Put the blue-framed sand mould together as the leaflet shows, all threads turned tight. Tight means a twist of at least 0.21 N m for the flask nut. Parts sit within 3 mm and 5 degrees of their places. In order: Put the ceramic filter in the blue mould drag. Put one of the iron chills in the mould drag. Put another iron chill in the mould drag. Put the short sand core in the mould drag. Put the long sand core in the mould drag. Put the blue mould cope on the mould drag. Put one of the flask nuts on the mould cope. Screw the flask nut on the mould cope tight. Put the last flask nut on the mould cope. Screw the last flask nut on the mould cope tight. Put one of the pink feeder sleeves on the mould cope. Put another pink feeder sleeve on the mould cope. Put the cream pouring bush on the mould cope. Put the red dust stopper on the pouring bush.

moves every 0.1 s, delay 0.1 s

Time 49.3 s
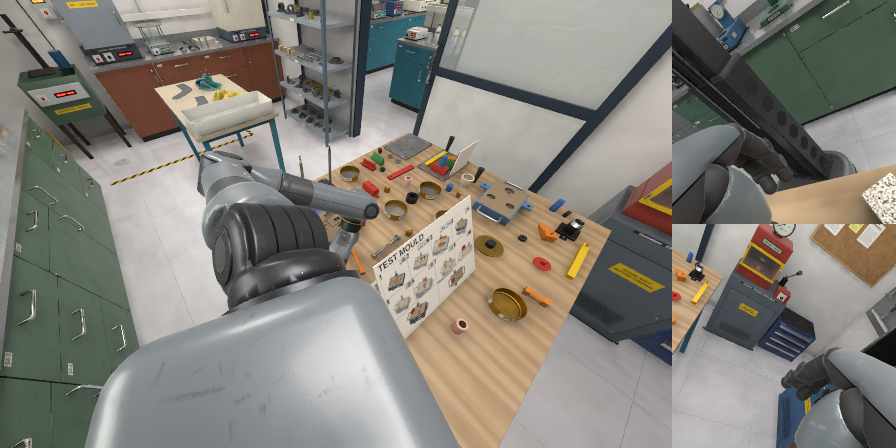C550 R609559188500600500594500534096t517487622i529606623m506607625r482607621e566579128 L501664346500600500544500590056t517489624i527417625m506417624r487460567e444572342 E570550

L496500509500490499500t500491500i500504500m500504500r500500499
L494501515500484500500t500497500i500502500m500502500r500500501
L492502520500478500500t500494500i500503500m500503500r500500499
L491502523500475500500t500501500r500500501
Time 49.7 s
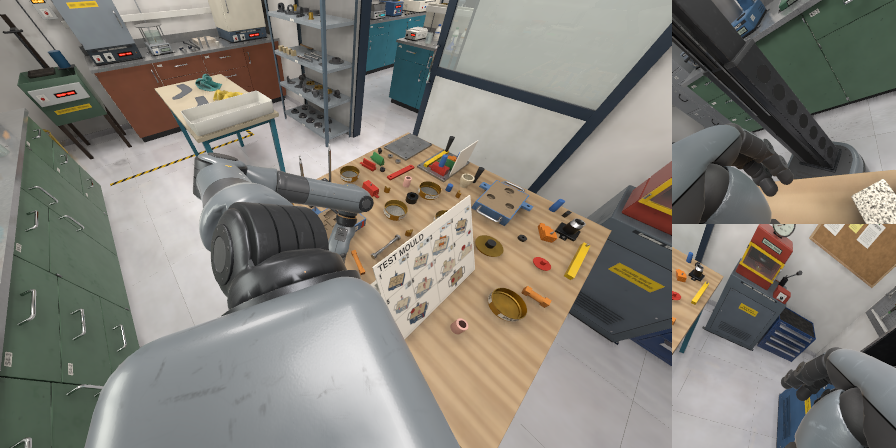C550 R609559188500600500594500534096t517487622i529606623m506607625r482607621e566579128 L499664353500600500522500597048t517484624i527420625m506420624r487460567e441572340 E570550

L490501524500473500500
L490501524500473500500t500502500
L490501524500473500500
L490501524500473499500
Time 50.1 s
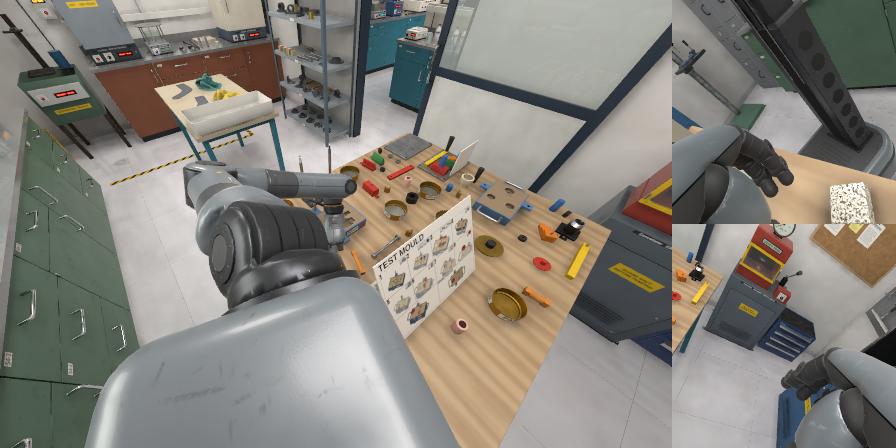C550 R609559188500600500594500534096t517487622i529606623m506607625r482607621e566579128 L494665363500600500482500598048t517485624i526421625m506421624r487460567e438574336 E570550

L490501524500473499500
L491501523500474500500
L492501521500476500500e496501495
L493501517501481500500
